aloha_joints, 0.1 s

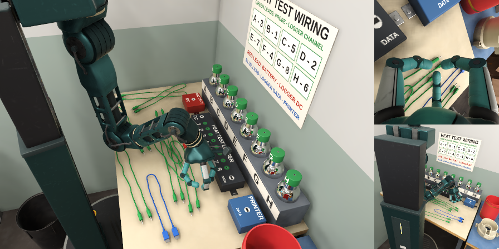R joints 54 0 130 14 -97 109, 265 -314 66, -15 -50 -85, -95 -16 27, 20, tips 0 -18 136, 16 9 136, -16 9 137. Torso joints 628. Base. Camera -55 -745 797, 39 65 -65, 86 -51 1
[0.937, 0.000, 2.267, 0.236, -1.700, 1.894, 0.14, 0.000, -0.018, 0.136, 0.016, 0.009, 0.136, -0.016, 0.009, 0.137, 0.628, 0.000, 0.000, 0.000]

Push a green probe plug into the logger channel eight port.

[0.787, -0.076, 2.301, 0.012, -1.584, 2.043, 0.13, 0.000, -0.019, 0.136, 0.016, 0.009, 0.136, -0.016, 0.009, 0.137, 0.628, 0.000, 0.000, 0.000]
